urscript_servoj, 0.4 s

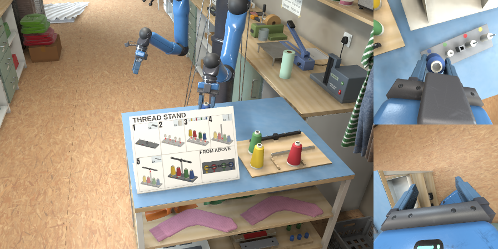R joints 6 -9 135 1 -102 -146, 430 -246 953, 41 -2 -91, -58 -78 -24, 94. L joints 21 19 111 -4 -102 7, 562 415 1008, 41 23 -88, 50 -87 0, 45. Torso joints 698. Base. Camera 1669 1296 1836, -62 -56 -54, -68 74 2
servoj([0.1000, -0.1518, 2.3561, 0.0220, -1.7816, -2.5513]) # right
rq_move(0) # right
servoj([0.3630, 0.3246, 1.9413, -0.0713, -1.7825, 0.1235]) # left
rq_move(134) # left
set_torso([0.698])
set_base([0.000, 0.000, 0.0000])

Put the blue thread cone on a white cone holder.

servoj([0.3640, 0.2708, 1.8857, -0.0694, -1.6722, 0.1305]) # left
rq_move(160) # left
set_base([0.000, 0.000, -0.0004])
